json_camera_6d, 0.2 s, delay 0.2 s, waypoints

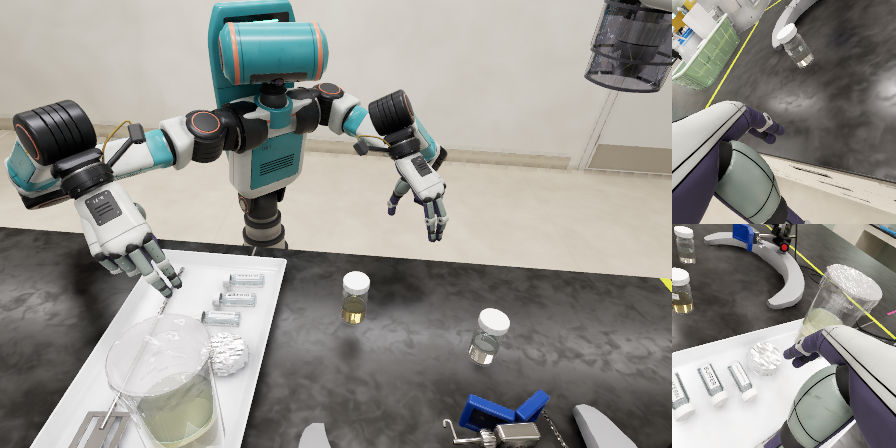R -265 56 631, 18 65 74, 53 57 -63, 93, tips 15 -10 122, 24 103 119, 6 105 123, -9 31 78, -19 32 71. L 156 -3 846, -5 81 58, -66 -46 59, 93, tips 15 10 122, 24 -103 119, 6 -105 123, -8 -31 78, -18 -32 71. Camera 557, 4 -81 -58
{"right": {"position": [-0.265, 0.056, 0.631], "rotation": [0.829, -0.506, 0.240, 0.529, 0.569, -0.629], "gripper": 0.093, "thumb": [0.015, -0.010, 0.122], "index": [0.024, 0.103, 0.119], "middle": [0.006, 0.105, 0.123], "ring": [-0.009, 0.031, 0.078], "little": [-0.019, 0.032, 0.071]}, "left": {"position": [0.156, -0.003, 0.846], "rotation": [-0.752, 0.357, -0.554, -0.658, -0.465, 0.593], "gripper": 0.093, "thumb": [0.015, 0.010, 0.122], "index": [0.024, -0.103, 0.119], "middle": [0.006, -0.105, 0.123], "ring": [-0.008, -0.031, 0.078], "little": [-0.018, -0.032, 0.071]}}

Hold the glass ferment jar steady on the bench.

{"right": {"position": [-0.186, 0.062, 0.647], "rotation": [0.805, -0.519, 0.287, 0.572, 0.552, -0.607], "gripper": 0.093, "thumb": [0.015, -0.010, 0.122], "index": [0.023, 0.103, 0.119], "middle": [0.006, 0.105, 0.123], "ring": [-0.009, 0.031, 0.079], "little": [-0.018, 0.033, 0.071]}, "left": {"position": [0.156, -0.003, 0.846], "rotation": [-0.752, 0.357, -0.554, -0.657, -0.465, 0.593], "gripper": 0.093, "thumb": [0.015, 0.010, 0.122], "index": [0.023, -0.103, 0.119], "middle": [0.006, -0.105, 0.123], "ring": [-0.008, -0.031, 0.078], "little": [-0.018, -0.032, 0.071]}}
